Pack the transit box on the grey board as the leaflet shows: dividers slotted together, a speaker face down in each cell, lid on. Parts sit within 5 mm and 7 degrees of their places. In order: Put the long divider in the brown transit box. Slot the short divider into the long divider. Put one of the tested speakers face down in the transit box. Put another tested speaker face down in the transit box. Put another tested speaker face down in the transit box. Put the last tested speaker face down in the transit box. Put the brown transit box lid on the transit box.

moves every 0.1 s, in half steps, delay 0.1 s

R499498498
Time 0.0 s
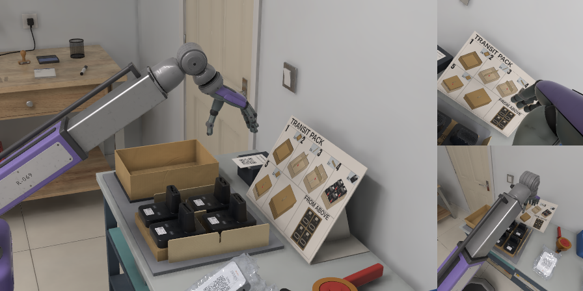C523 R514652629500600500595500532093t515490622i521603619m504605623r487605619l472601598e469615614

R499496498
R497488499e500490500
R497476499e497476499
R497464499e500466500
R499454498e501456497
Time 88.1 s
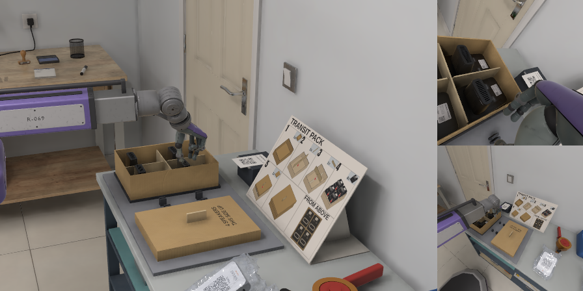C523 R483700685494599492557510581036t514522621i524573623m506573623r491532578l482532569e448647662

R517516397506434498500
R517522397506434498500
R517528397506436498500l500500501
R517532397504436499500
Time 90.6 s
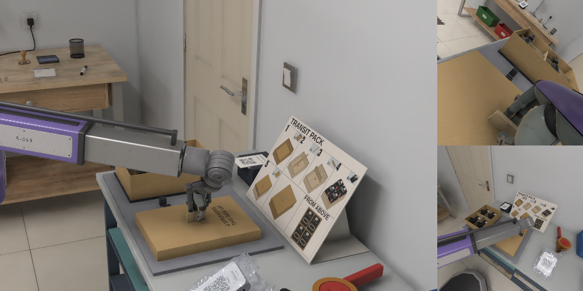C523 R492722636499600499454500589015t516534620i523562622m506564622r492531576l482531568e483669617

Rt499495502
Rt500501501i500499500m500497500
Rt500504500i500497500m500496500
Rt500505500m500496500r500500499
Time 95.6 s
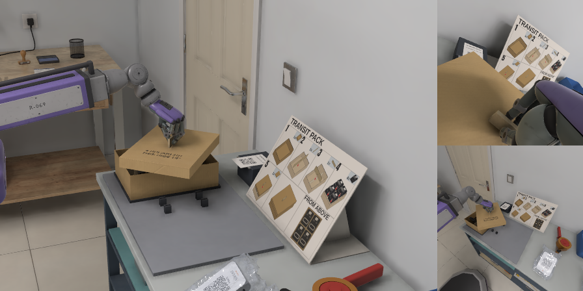C523 R470688696500600500596500472000t514540621i522556621m503555622r493528565l484531557e421640687

R481506550500560500500
R481510550499558503500
R482516549499558503500t502526487i497489496m497489495
R484520542501552502500
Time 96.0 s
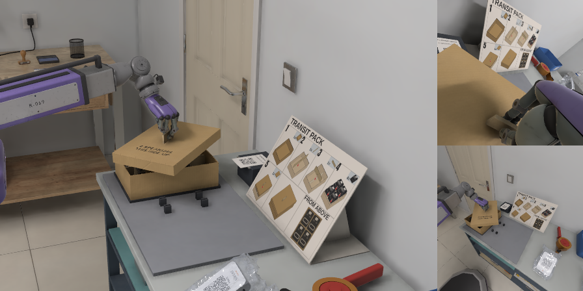C523 R466689707500600500576500435000t514539621i524552621m509556622r493528565l484531557e423641707

R486522535501542502500t504526487i497491497m496488494
R490520523501530502500m497486493
R494516513501518502500
R498508505501510502500
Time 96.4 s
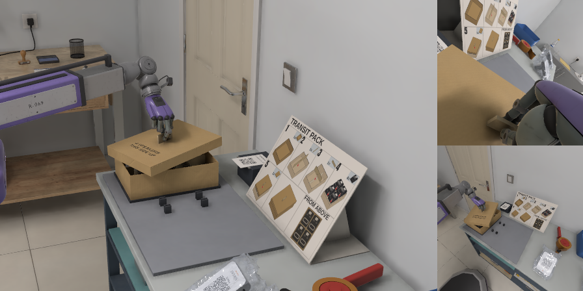C523 R464694715500600500552500415000t512540621i522553621m508556623r493528565l484531557e427645720

R498502501
Rt506526487
hold
Rt507526486m495485492
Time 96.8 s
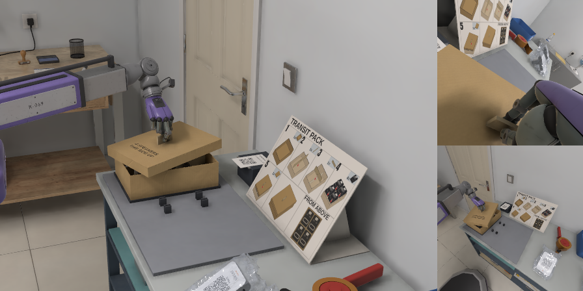C523 R463695716500600500548500412000t513540621i522553621m510556622r493528565l484531557e428646722

hold
hold
R500498496
hold
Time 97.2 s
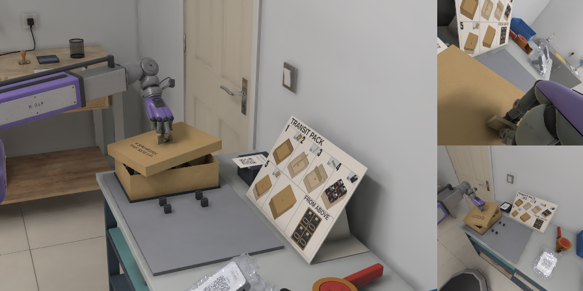C523 R463695716500600500548500412000t513539621i522553621m509556622r493528565l484531557e428646721

hold
hold
R499500498500506500500t507526486i499491497m496484491
R499500496500512500500
R501500497499520503500
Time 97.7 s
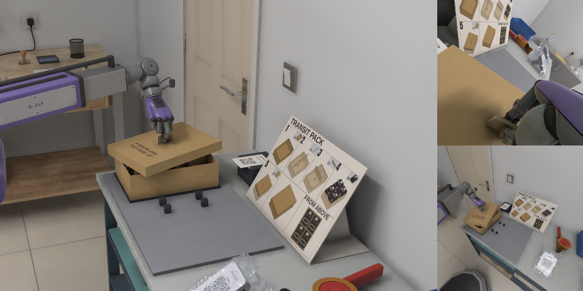C523 R463695716500600500547500412000t513539621i523553621m507556622r493528565l484531557e429646722

R501502497499524503500t507527486m501488493
R501502497499526503500m502490495
R499502498499526503500
R499502498499524503500
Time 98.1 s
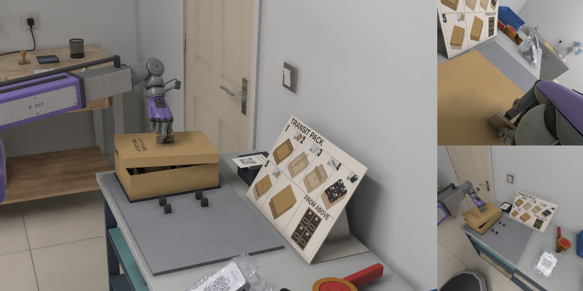C523 R464696716498600499530500405000t516539621i524555621m503554621r493528565l484531557e435647725

R499504498499520503500
R501506497499512503500
R501506497
R499504498t504527486i497489496m501489494
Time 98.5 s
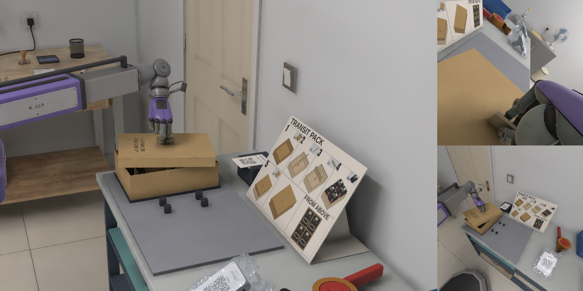C523 R464697716496600499519499402000t516539621i524555621m504554622r493528565l484531557e438648726

hold
hold
hold
R499494496
